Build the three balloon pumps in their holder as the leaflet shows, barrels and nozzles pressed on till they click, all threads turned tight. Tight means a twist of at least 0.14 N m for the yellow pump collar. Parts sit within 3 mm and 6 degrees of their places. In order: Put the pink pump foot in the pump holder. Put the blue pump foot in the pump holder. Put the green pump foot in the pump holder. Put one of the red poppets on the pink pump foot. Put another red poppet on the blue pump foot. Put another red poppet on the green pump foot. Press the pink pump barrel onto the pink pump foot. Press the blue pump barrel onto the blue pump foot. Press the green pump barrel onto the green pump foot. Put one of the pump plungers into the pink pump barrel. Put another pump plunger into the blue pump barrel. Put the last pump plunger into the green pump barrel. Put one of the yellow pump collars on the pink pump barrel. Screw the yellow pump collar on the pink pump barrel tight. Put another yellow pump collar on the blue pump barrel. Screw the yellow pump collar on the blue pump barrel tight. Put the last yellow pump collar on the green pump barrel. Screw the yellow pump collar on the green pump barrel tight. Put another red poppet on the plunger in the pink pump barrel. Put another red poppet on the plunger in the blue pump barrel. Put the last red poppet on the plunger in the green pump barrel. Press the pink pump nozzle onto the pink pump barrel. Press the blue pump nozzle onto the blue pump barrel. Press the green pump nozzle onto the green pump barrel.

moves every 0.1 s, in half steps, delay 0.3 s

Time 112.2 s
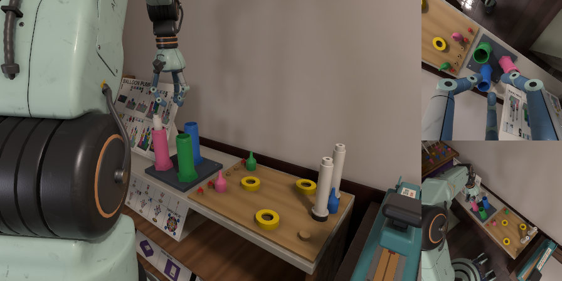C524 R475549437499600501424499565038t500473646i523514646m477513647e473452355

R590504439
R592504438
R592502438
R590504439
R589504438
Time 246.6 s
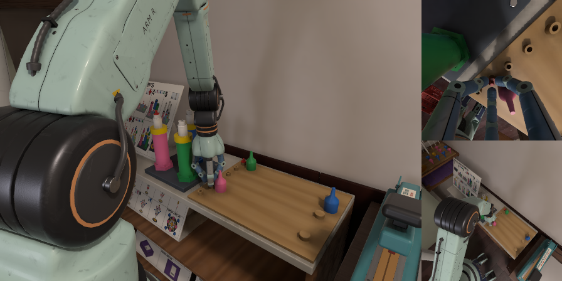C524 R495605417500600501589500455014t500485646i513508647m487508647e486469371

Rt500505500i495497499m505497499
Rt500506499i494497499m505497499
Rt500502499i498499499m502499499
Rt500504498i495497497m505497497
hold
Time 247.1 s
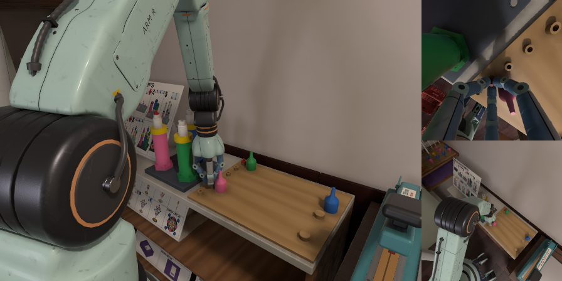C524 R495605417500600501589500455005t500489647i509505647m491506647e486469371

hold
R500488500
R500472500
R500450500
R500432500
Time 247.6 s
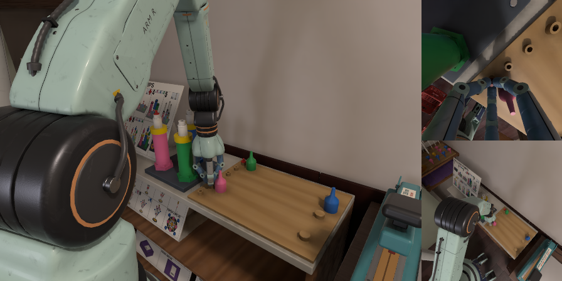C524 R495605417500600501589500455004t500490647i509505647m491505647e486469371

R498416501
R498404501
R496400509
R493402522
R486410539498498501500
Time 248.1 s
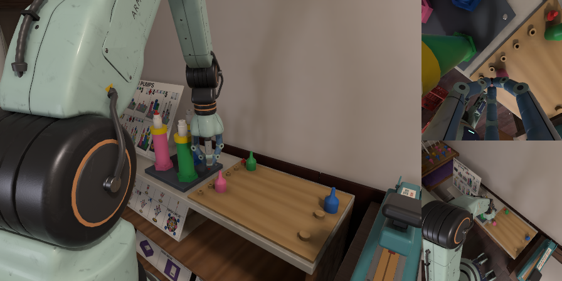C524 R495587417501600501589500455004t500490647i509505647m491505647e483460362

R480422556
R476434571498496501500
R472444580500494500500
R470452586500494500500
R468460586500494500500
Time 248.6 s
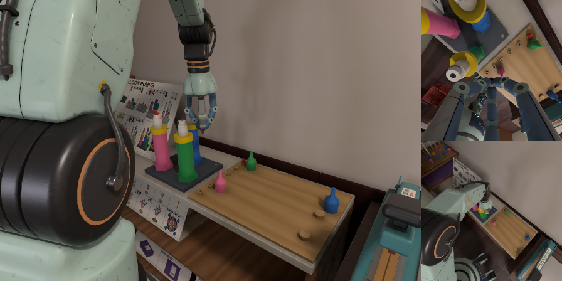C524 R490561429500600501590500456004t500490647i509505647m491505647e478454355

R470468586500494500500
R474478579
R479494559501498502500
R487510536501498502500
R493514517502498499500
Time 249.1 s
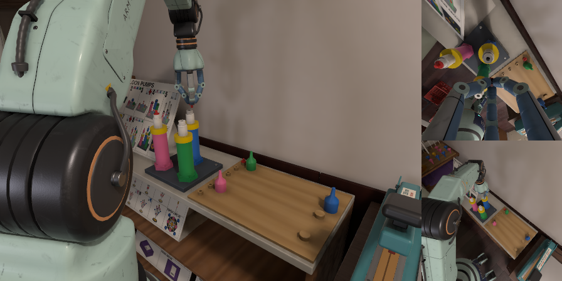C524 R483550450501600500592499461004t500490647i509505647m491505647e475461366

R498514505
R500512500
R502508499
hold
hold
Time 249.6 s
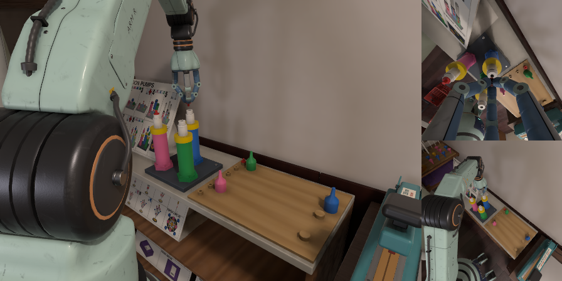C524 R480553457501600500593500462004t500490647i509505647m491505647e473467373

R500500500
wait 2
R500504500499500498500
R500508500497500495500
R498510501
R498508501t500503498i494498497m506498497
R502508499
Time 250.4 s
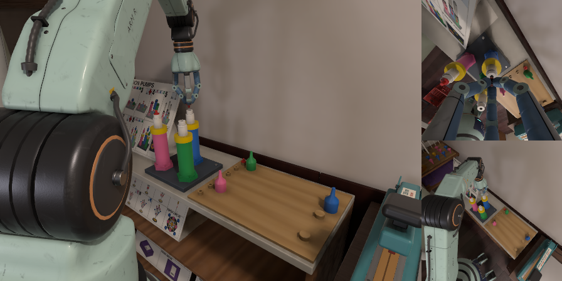C524 R480554457502600500593498462004t500490647i509505647m491505647e473468374

R502508499
R500506500
hold
hold
hold
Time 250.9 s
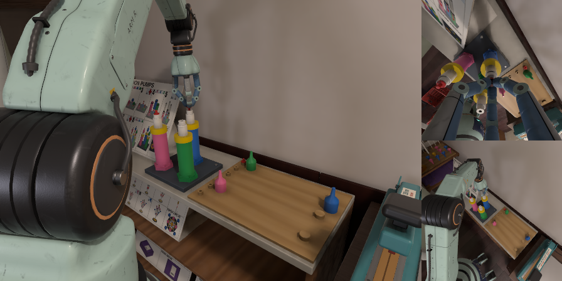C524 R480556457503600499592497462004t500490646i508506647m491506647e473469375

R500504500
R500508500
R500508500
R500506500
hold
hold
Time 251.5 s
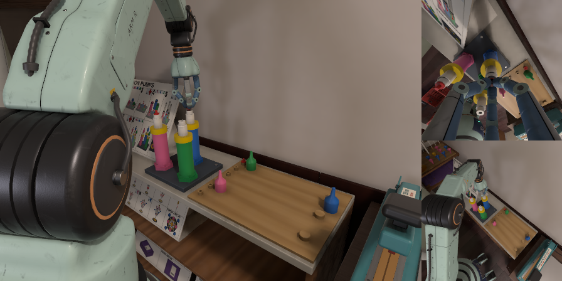C524 R480557457503600499592497462004t500490646i508506647m491506647e473469375

hold
Rt500501500i497499499m503499499
R500498500t500501500i499500500m501500500
Rt500498500i502501500m498501500
Rt500496500i504502500m496502500
Rt500495500
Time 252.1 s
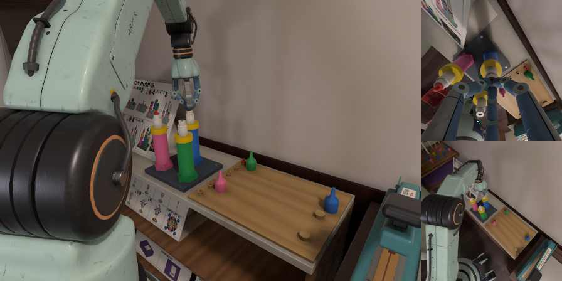C524 R480558457503600499592497462004t500490646i508506647m491506647e473469375

Rt500497500i504502500m497502500
Rm498501500
R500496500i501500500
R504476500500496500500t500499500m499500500
R511460499500490500500
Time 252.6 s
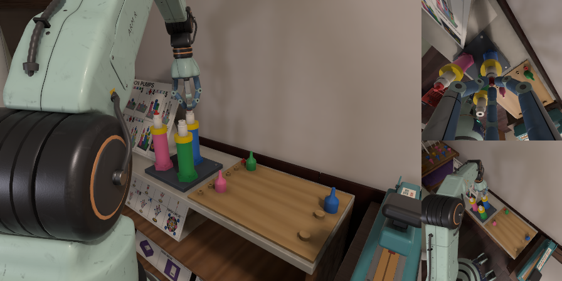C524 R480558457503600499592497462013t500485647i512508647m488508647e473469375

R524468494500478500500
R537488492500468500500
R541506492500464500500
R542518494501462502500
R542526494501462502500
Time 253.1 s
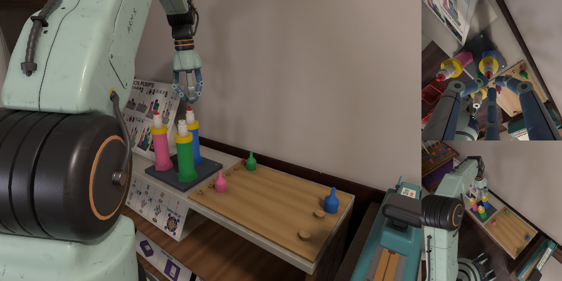C524 R483551457503600500596497471015t500484647i513508647m486508647e474467373

R543532491500462500500
R541534492500462500500
R541536492500462500500
R542538494500462500500
R544540493500462500500
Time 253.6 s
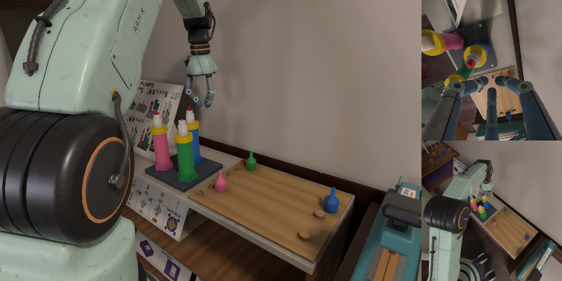C524 R496558455502600501600498510016t500484647i513508647m486508647e480468373

R543542491500462500500
R541542492500464500500
R541544492498464501500
R542546494498462501500
R542550494500462500500
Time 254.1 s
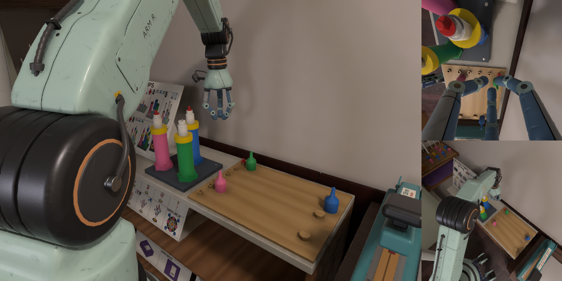C524 R507568453501600501589498545016t500484647i513508647m486508647e487473375

R541552492500462500500
R541558492500464500500
R537560494500466500500
R527556495500476500500
R516548496500486500500
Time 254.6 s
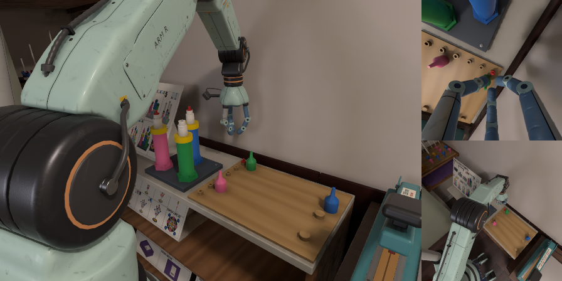C524 R518581451500600501570499571016t500484647i513508647m486508647e492479377

R508532498
R502520499
R500514500
R498508501
R498504501
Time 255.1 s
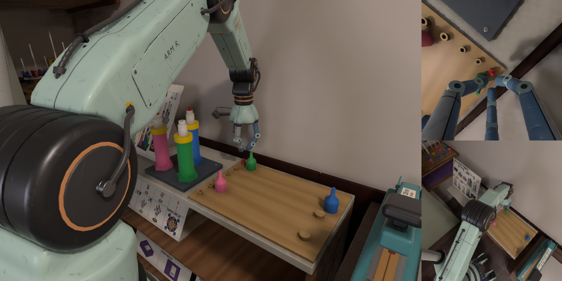C524 R524595450500600500555500584016t500484647i513508647m486508647e497487380

hold
hold
hold
hold
R502522499500498500500
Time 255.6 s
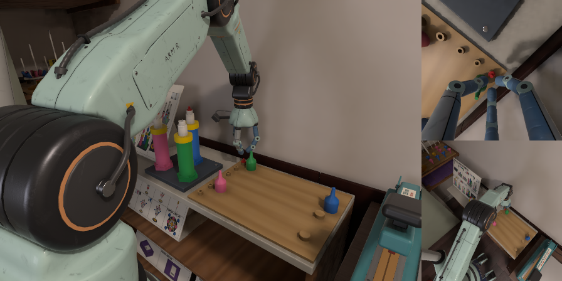C524 R524597450500600500555500583016t500484647i513508647m486508647e497488381

R503542501
R501542502
R500526500
R499514498
hold
R500502500
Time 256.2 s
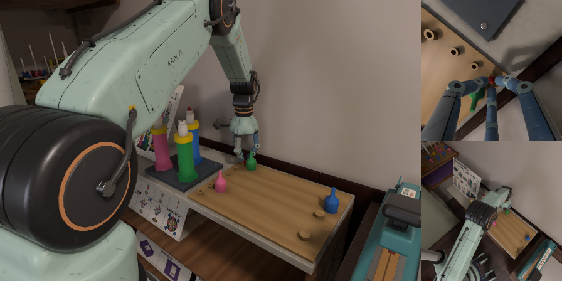C524 R524604450500600500554500584016t500484647i513508647m486508647e498492383

Rt500505500i495497500m505497500
hold
Rt500505500i494497499m505497499
Rt500505500i494496499m506497499
Rt500503500i499499500m501499500
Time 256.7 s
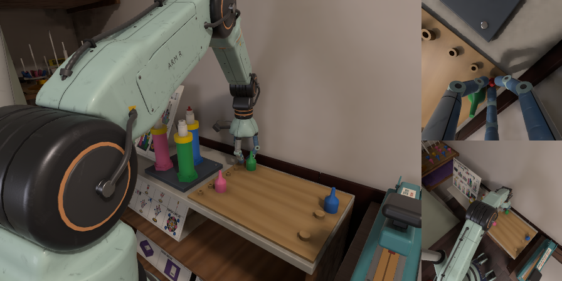C524 R524605450500600500554500584009t500488647i510506647m489507647e498493383

Rt500503498i495497497m505497497
hold
hold
hold
R500500500
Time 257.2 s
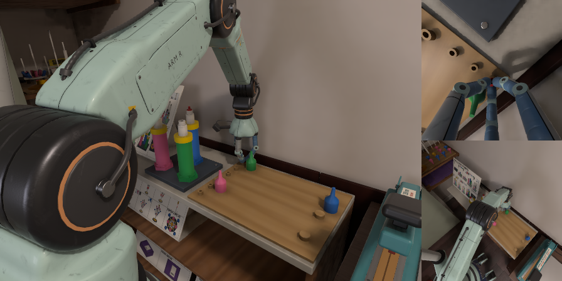C524 R524605450500600500554500584005t500490647i509505647m491505647e498493383

hold
R500498500
R500486500
R497470499
R488450495
R475430491
R458418484
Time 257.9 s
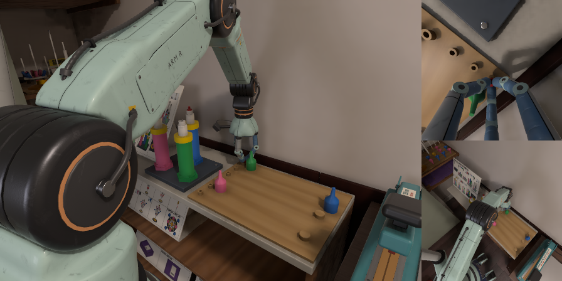C524 R524604450500600500554499584005t500490646i508505647m491505647e498492383

R443414478
R434418473
R431422471
R426424471
R424426472498498501500
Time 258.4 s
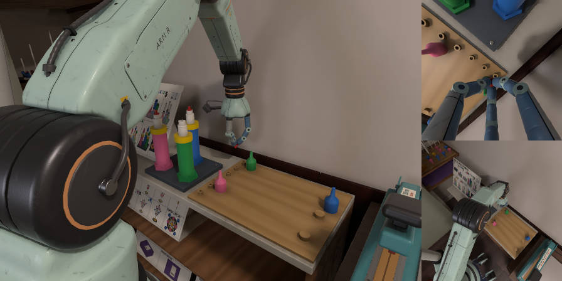C524 R514583446501600501554499584004t500490646i508505647m491505647e489473373

R423428470
R422430468
R423434470
R426442471
R438460476
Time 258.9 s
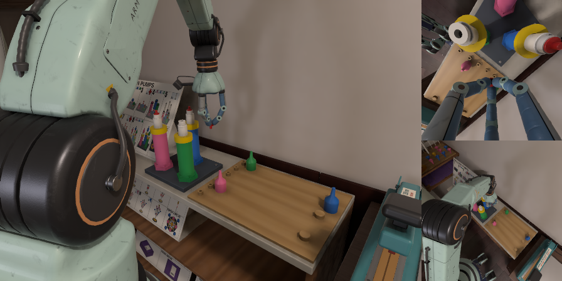C524 R495564438501600501554499584004t500490646i508505647m491505647e480459363

R455480483
R476500492
R492512497
R500512500
R500508500
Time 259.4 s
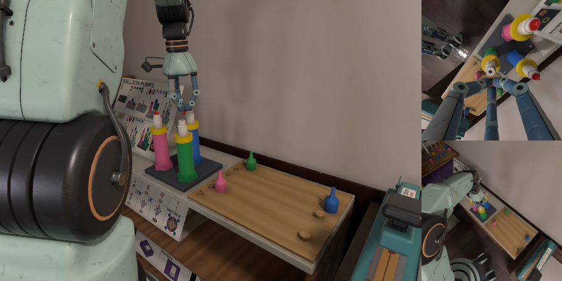C524 R477551431501600501554499584004t500490646i508505647m491505647e472451352

R500504500m506499498
hold
hold
hold
hold
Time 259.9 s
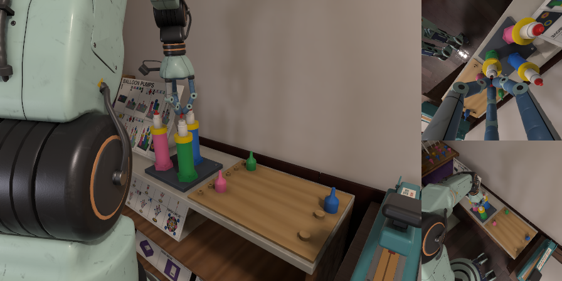C524 R476553431500600500554500584004t500490646i508505647m491505647e472451353

R500504500505498497500
R500508500507498496500
R499508498505500497500
R500508500
R500510500
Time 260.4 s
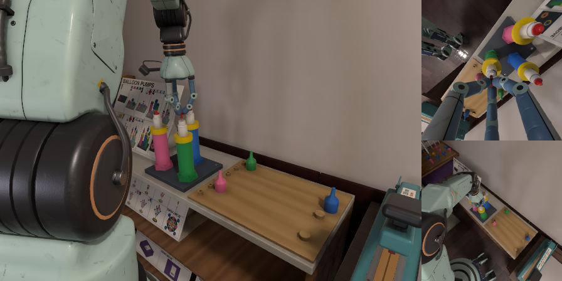C524 R476554431501600503553497585004t500490646i509505647m491506647e472451352

R501510502m505497497
hold
R500500500
hold
hold
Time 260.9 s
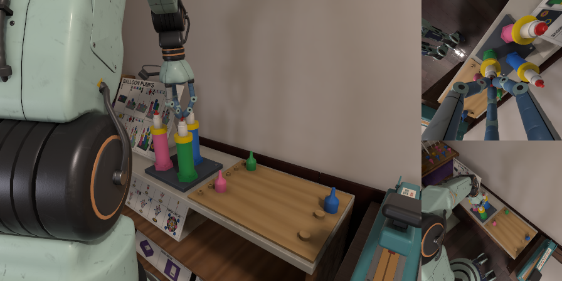C524 R476556431502600504553495585004t500490646i508505647m491505647e472451353

R500504500
R500508500
R500508500
R500506500
R500504500
hold
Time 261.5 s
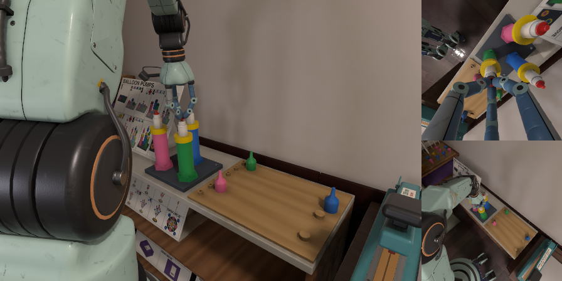C524 R476557431502600504553495585004t500490646i508505647m491505647e472451353

hold
R500498500t500502499i496499498m504498498
Rt500501499i499499499m501499499
Rt500499500i501501500m499501500
Rt500497500i503501500m497502500
Rt500495500i504502500m496502500
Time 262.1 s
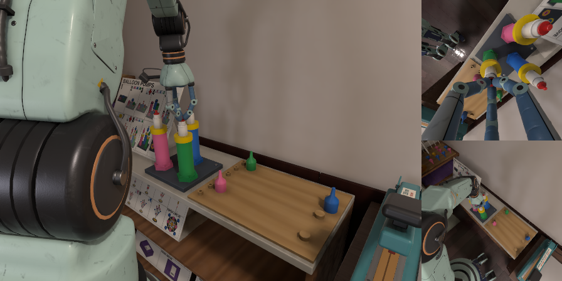C524 R476558431502600504553495585004t500490646i508505647m491505647e472451353

hold
Rt500498500i503502500
R500496500
R502476499
R506458495
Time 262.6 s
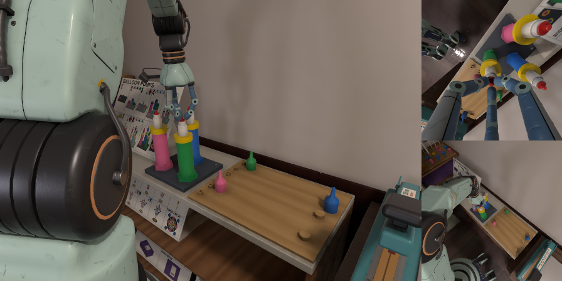C524 R476558431502600504553495585013t500485646i512507647m488507647e472451353

R527472482498502501500
R547500469t500494501i505503500m495503500
R559534462498504501500t500486501i512507500m488507500
R564560458496504502500t500487500
R563576456496504502500
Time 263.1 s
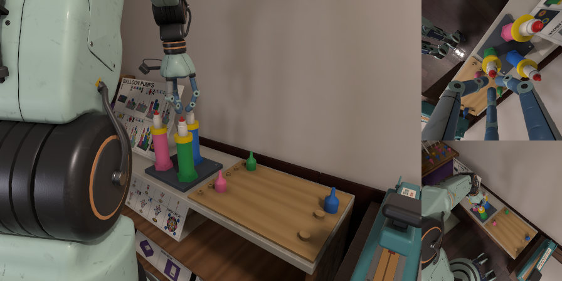C524 R481552428502600504554496584015t500485646i514508647m487508647e474449348

R560580460498504501500
R553582463
R543582471497502499500
R527566482
R513550491500502500500
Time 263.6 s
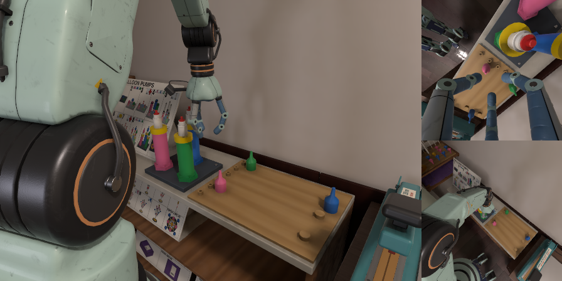C524 R496568418500600502556499583042t500471647i525515647m475514647e480451350

R504532495
R502520499
R500512500
R500508500
hold
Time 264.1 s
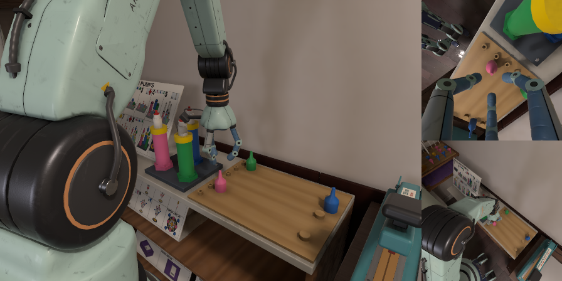C524 R502584413500600501558500582043t500471647i526515647m475515647e486457357

hold
hold
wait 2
R498522501
R498548501499500498500
R500562500
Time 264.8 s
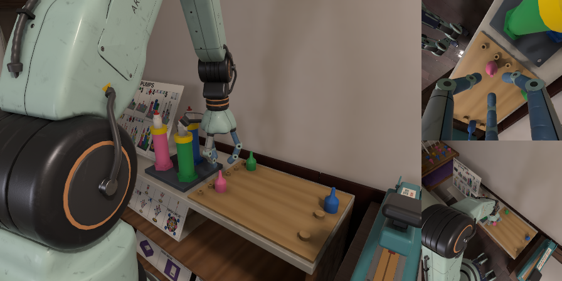C524 R503586413500600501558499582043t500471647i526515647m475515647e486458358

R500564500
R500556500
R500544500
R500528500
R500514500
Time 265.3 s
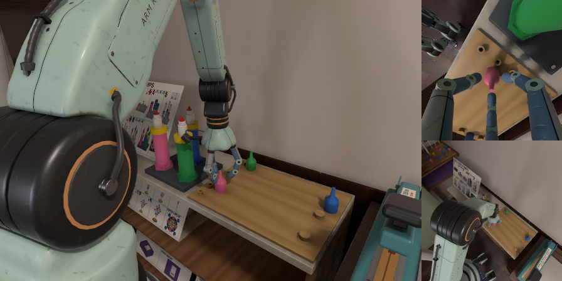C524 R502600413501600500558500582043t500471647i526515647m475515647e489464365

hold
Rt500505500i495497500m505497500
R500500500
R500502500t500505500i495497500m505497500
Rt500505500i495497499m504497499
